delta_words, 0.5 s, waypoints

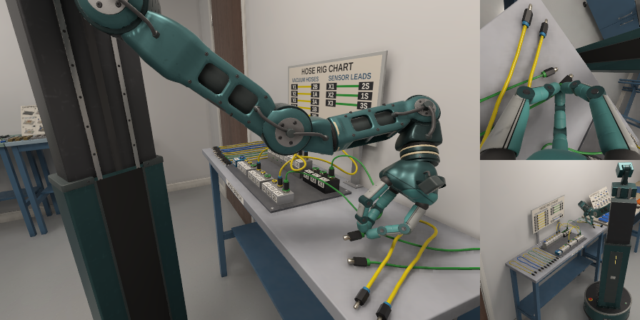R 235 286 418, -61 79 -7, -49 -31 82, 3, tips 0 -9 151, 9 5 150, -8 5 152. Base. Camera 1230, -2 30 95, 100 6 0

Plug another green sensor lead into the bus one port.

R right 72 up 121 away 69 tipnear 1 ccw 13 tipright 28 close 3t500505498i498500499m506497497 B500500500
